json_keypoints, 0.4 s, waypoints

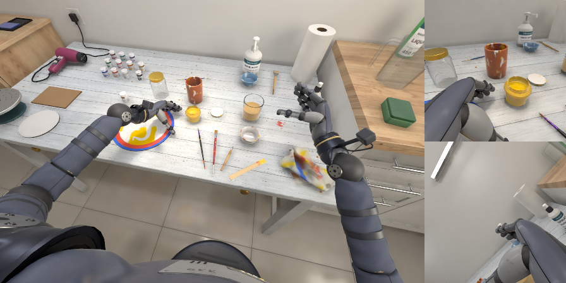R 558 -119 232, 43 90 7, 89 -43 12, 96, tips 15 -12 123, 21 106 124, 4 106 125, -13 107 122, -28 104 102. L 587 266 28, 15 -58 -80, -99 -9 -11, 96, tips 15 12 123, 21 -106 124, 4 -106 125, -13 -107 121, -27 -102 103. Camera 122 16 578, 57 12 -81, 21 -98 0
{"right": {"points": [506.7, -227.2, 223.6, 506.1, -93.9, 224.8, 609.7, -144.1, 239.2], "thumb": [14.9, -12.0, 123.1], "index": [21.1, 105.6, 124.2], "middle": [3.9, 106.3, 125.3], "ring": [-12.6, 106.7, 121.6], "little": [-28.1, 104.3, 102.2]}, "left": {"points": [569.9, 336.3, 124.1, 530.1, 261.0, 21.6, 644.8, 271.9, 34.6], "thumb": [14.8, 11.8, 123.1], "index": [21.0, -105.8, 124.0], "middle": [3.7, -106.1, 125.2], "ring": [-12.9, -107.3, 121.2], "little": [-27.3, -102.4, 103.3]}}

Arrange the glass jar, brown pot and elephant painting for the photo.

{"right": {"points": [506.4, -227.3, 223.7, 505.8, -94.1, 225.0, 609.4, -144.3, 239.5]}, "left": {"points": [569.5, 335.8, 111.6, 529.5, 261.4, 8.5, 644.3, 272.1, 21.5], "thumb": [14.9, 12.0, 123.4], "index": [20.9, -106.1, 124.7], "middle": [3.7, -106.3, 125.2], "little": [-27.8, -104.7, 101.8]}}
